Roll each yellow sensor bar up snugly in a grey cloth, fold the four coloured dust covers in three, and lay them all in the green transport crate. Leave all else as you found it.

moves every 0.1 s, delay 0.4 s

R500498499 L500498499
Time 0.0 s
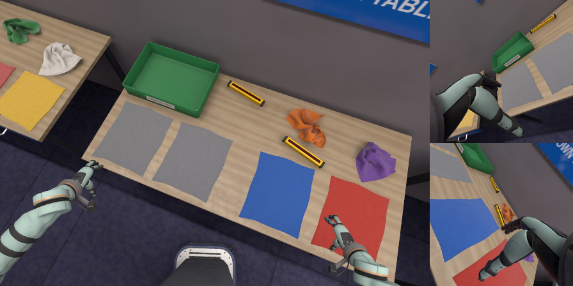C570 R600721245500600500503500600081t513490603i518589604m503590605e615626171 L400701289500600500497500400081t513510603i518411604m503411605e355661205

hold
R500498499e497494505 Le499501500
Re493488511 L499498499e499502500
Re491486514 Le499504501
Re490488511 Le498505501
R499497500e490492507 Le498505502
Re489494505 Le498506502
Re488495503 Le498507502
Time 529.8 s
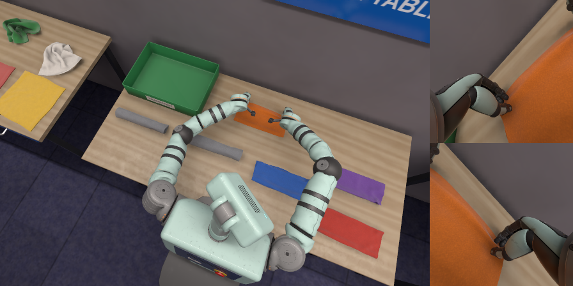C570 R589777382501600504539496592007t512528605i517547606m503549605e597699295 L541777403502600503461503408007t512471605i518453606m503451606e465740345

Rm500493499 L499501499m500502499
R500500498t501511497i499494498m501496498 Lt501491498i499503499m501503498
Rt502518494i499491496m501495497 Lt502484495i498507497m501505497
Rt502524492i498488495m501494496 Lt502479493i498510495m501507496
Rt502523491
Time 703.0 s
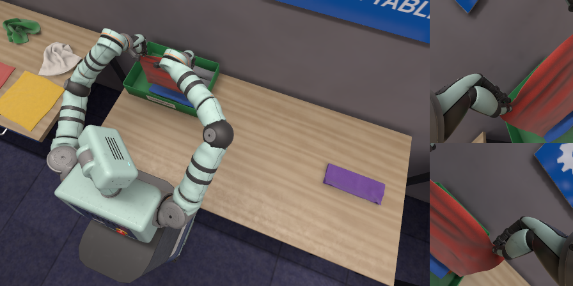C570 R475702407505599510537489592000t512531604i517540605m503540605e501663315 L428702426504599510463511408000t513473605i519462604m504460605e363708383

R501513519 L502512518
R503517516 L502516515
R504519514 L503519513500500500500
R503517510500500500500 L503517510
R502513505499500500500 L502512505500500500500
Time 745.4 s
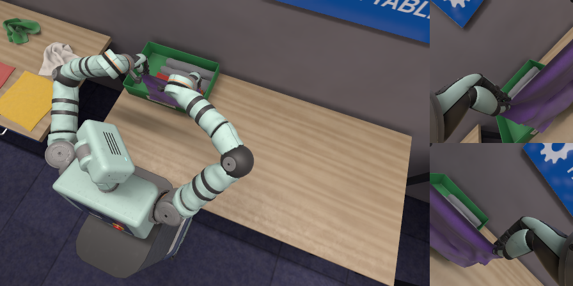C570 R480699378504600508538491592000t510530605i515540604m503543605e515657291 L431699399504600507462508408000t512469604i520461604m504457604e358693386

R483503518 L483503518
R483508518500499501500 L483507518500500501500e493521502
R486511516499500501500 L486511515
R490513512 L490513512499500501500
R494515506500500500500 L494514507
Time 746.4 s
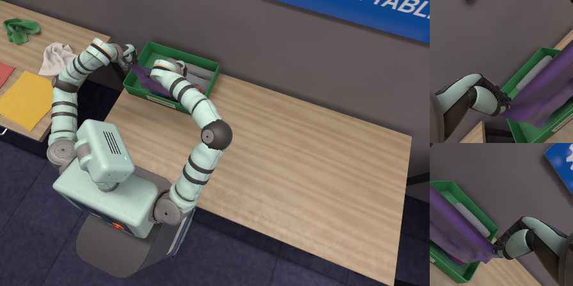C570 R466709396503600506537493593000t510530605i515540604m503543605e502660311 L417709416503600506463507407000t512469604i520461604m504457604e347710387

R500507498 L500506498
L500500498
hold
R501498499
hold
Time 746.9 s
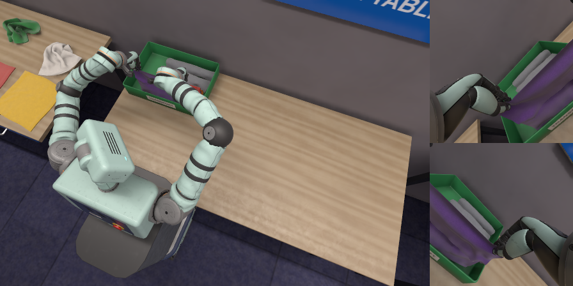C570 R466718397502600505537494593000t510530605i515540604m503543605e502662314 L416718416502600505463506407000t512469604i520461604m504457604e346717387

hold
R501499498
L501498498
hold
hold
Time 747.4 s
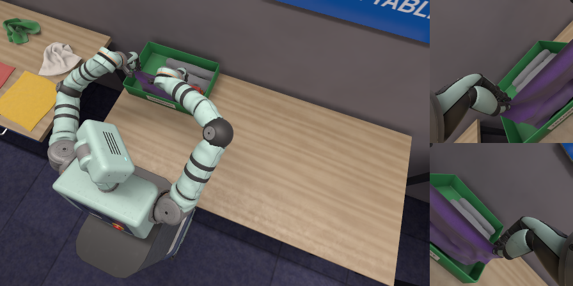C570 R466718397502600505537494593000t510530605i515540604m503543605e502663314 L417718416502600505463506407000t512469604i520461604m504457604e346718387

hold
hold
hold
hold
hold
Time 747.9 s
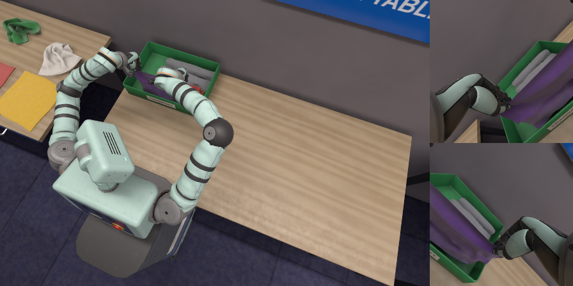C570 R466718397502600505537494593000t510530605i515540604m503543605e503663314 L417718416502600505463506407000t512469604i520461604m504457604e346718387

hold
R502499502 L501500502
R504501506 L503501506
R506503510500499500500 L505502510
R507504513 L506503513501500500500
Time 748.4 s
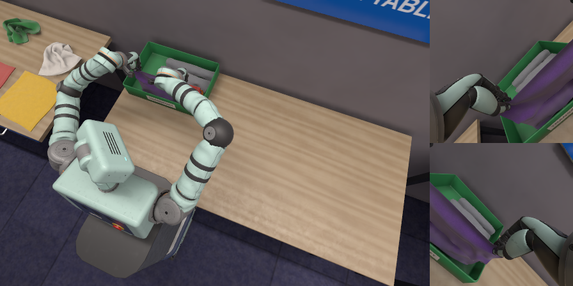C570 R466718397502600505537494593000t510530605i515540604m503543605e503663314 L417718416502600505463506407000t512469604i520461604m504457604e346718387

R507505514501500500500e497508509 L506504514
R506505513 L506506513501500499500
R506506512502500499500 L505507512502500499500e512517499
R506507512 L505507512503500499500
R506508512502500499500 L505508513
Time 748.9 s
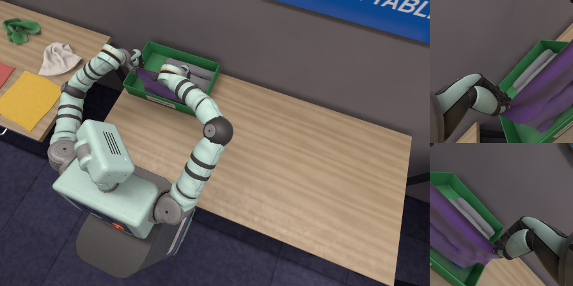C570 R469721403502600505537494593000t510530605i515540604m503543605e502666317 L420721423502600505463506407000t512469604i520461604m504457604e350721388

R505510512503500499500 L505509512502500499500
R505510512 L504509511
R505509511502500500500 L504509511502500500500
R505510511502499499500 L505510511503500500500
R506511511502500499500 L505510511
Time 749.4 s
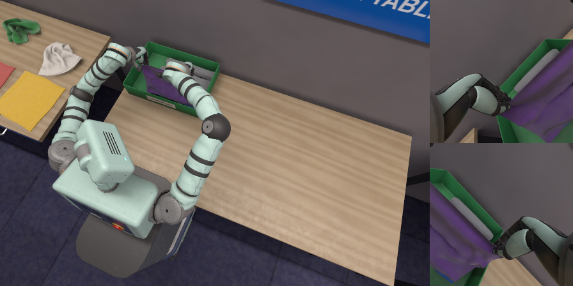C570 R472726411504600508537491593000t510530605i515540604m503543605e501671322 L423726430504600508463509407000t512469604i520461604m504457604e355728387

R505511510502500499500 L505510510502500499500
R505511510502500500500 L504511510502500499500
R505510510502500500500 L504511510502500499500
R505510510502500499500 L504510510502500499500
R505511510502500499500 L504510511
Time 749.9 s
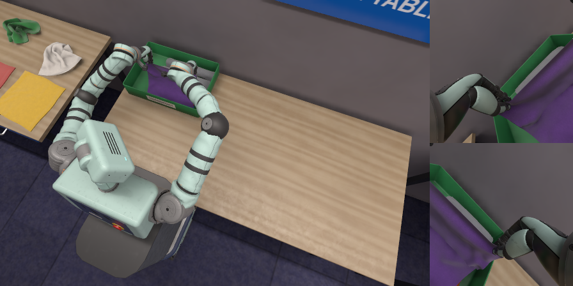C570 R475733418505599511536488593000t510530605i515540604m503543605e500677326 L426733437504599511464512408000t512469604i520461604m504457604e357732386

R505511510502500499500 L504511511502500499500
R505511511502500499500 L504511510
R505511510502500500500 L504510509502500499500
R504508507502500500500 L504508508
R503505504 L502505505
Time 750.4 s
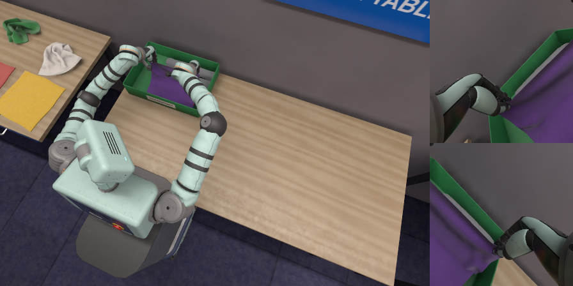C570 R478739424506599513536486592000t510530605i515540604m503543605e498683330 L428740444506599514464515408000t512469604i520461604m504457604e359735385

R502501502 L501501502501500500500
hold
hold
L499498498
hold
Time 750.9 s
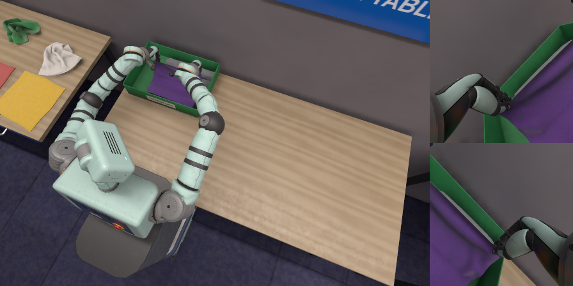C570 R480744429506599515536484592000t510530605i515540604m503543605e497688332 L430744448506599515464516408000t512469604i520461604m504457604e360736385

R499498496 L499497496
R497496492501500499500 L497495493
R496495487e503492495 L495495488501501500500
R495495484501500500500e503491496 L494495484
R494499482501500500500e505492494 L494498482501500500500
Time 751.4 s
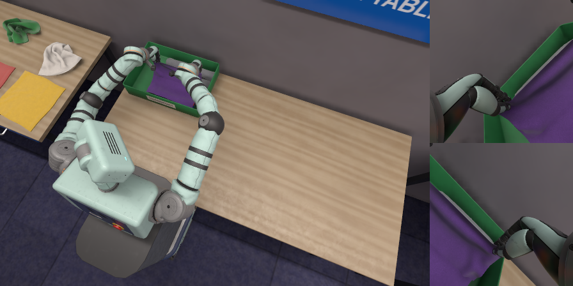C570 R479744429506599515536484592000t510530605i515540604m503543605e497688333 L430744448506599516464517408000t512469604i520461604m504457604e360736385

R494501481 L493502481
R494504481501500499500 L493504481501500500500
R494506482 L494505482
R494507483 L494507484501500500500
R494509483500500500500 L494508484
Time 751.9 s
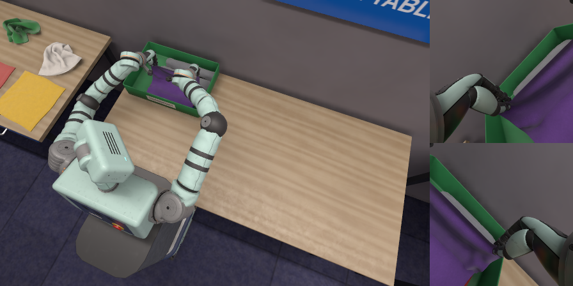C570 R476744421507598518536481591000t510530605i515540604m503543605e500682329 L426744440507598518464519409000t512469604i520461604m504457604e355739384

R495510484501500500500 L494509484
R495511485 L495510485500500500500
R495512486 L495512486
R496512487 L495512487
R496512488e499503502 L496513488
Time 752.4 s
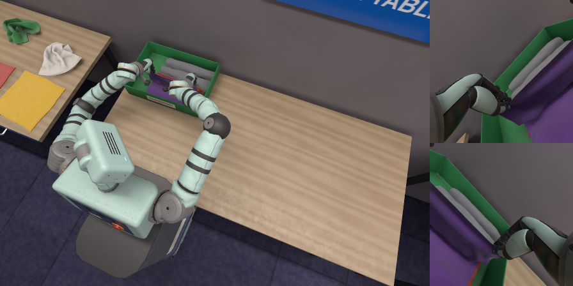C570 R473749412508598520536479591000t510530605i515540604m503543605e502681327 L423748432507598519464521409000t512469604i520461604m504457604e349745381

R496513488 L496514488500500500500
R497514488 L496514489
R497515490 L497514490
R498513492 L498512492
R499510494 L498510494
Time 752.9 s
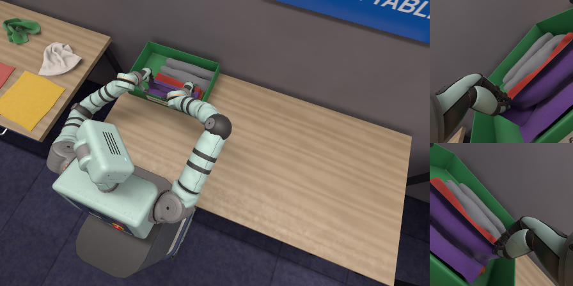C570 R470756406508598520536479591000t510530605i515540604m503543605e503682327 L421756425508598520464521409000t512469604i520461604m504457604e344751377

R499506495 L499505496
L499501498
hold
hold
hold
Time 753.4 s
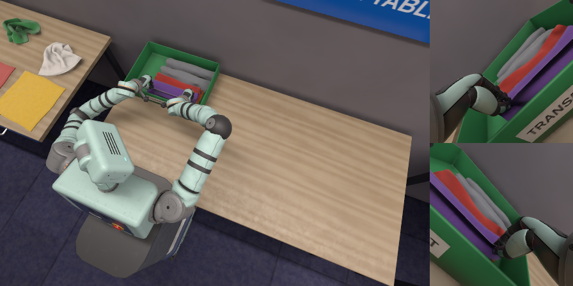C570 R469763402508598520536479591000t510530605i515540604m503543605e503685328 L419763422507598520464521409000t512469604i520461604m504457604e341754374

R501494501 L501494501
R502489503 L502489503
R503485506 L503484506
R504482509 L504481508
R505480510 L504481510
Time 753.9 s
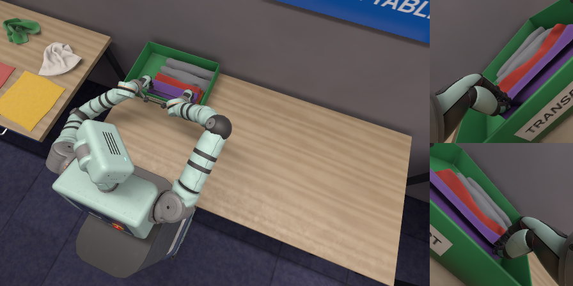C570 R469763403508598520536479591000t510530605i515540604m503543605e503685328 L419763422507598520464521409000t512469604i520461604m504457604e341754374

R506481511 L505481511
R506483512 L505481512
R506483513e495498502 L505483513500500499500
R506484514e494497502 L506485514
R506486515 L506486515
